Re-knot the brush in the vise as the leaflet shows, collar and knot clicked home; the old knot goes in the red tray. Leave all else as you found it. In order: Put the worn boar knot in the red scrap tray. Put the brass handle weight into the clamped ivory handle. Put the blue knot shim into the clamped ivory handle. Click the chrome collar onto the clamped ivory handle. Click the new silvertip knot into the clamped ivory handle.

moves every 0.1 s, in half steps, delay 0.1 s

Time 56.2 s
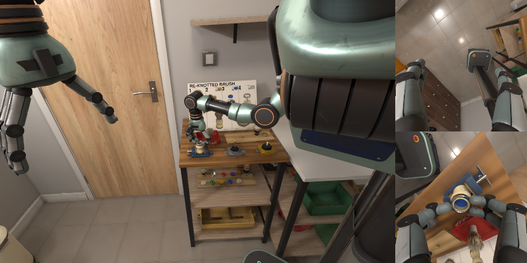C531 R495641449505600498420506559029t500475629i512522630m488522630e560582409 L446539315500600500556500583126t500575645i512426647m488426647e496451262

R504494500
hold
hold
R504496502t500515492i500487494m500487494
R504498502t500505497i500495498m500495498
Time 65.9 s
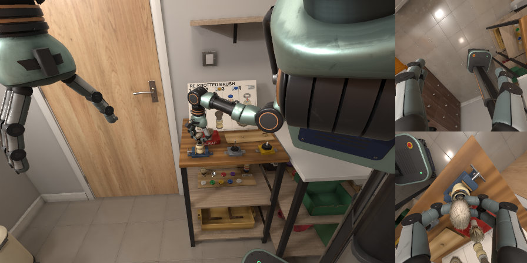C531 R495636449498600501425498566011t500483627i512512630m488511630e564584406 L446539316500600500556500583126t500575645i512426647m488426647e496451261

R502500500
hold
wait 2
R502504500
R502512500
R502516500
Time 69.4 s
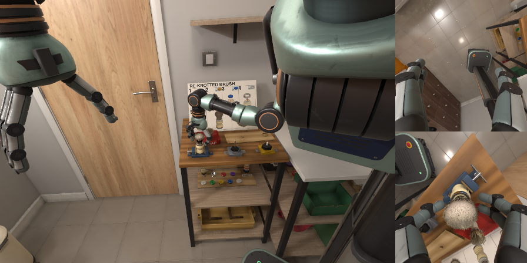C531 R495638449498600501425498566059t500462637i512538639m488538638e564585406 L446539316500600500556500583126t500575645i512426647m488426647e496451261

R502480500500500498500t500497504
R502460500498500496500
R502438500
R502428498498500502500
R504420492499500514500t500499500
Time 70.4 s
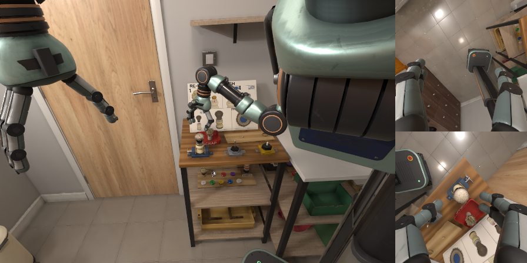C531 R496611445481598500426485566066t500458641i512541642m488541642e566586404 L446539316500600500556500583126t500575645i512426647m488426647e496451261

hold
hold
hold
hold
hold
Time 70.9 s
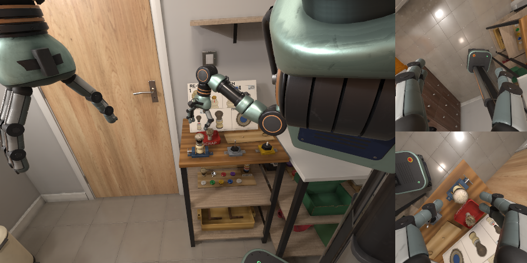C531 R495610445480598500426485566066t500458641i512541642m488541642e567586404 L446539316500600500556500583126t500575645i512426647m488426647e496451261

hold
hold
hold
hold
hold
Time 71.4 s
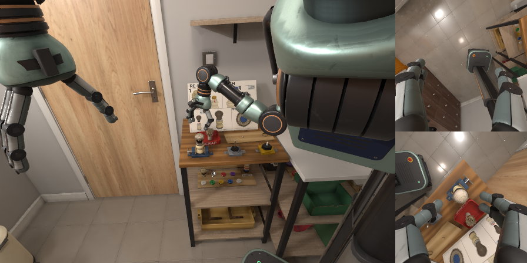C531 R495611445480598500426485566066t500458641i512541642m488541642e567586404 L446539316500600500556500583126t500575645i512426647m488426647e496451261

hold
hold
hold
hold
hold
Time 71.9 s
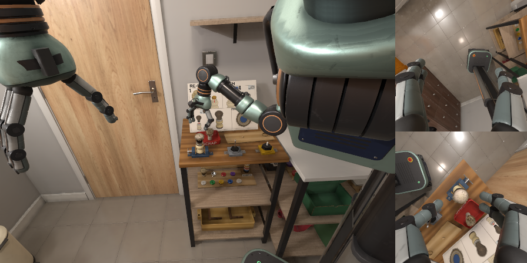C531 R495610445480598500426485566066t500458641i512541642m488541642e567586404 L446539316500600500556500583126t500575645i512426647m488426647e496451261

done
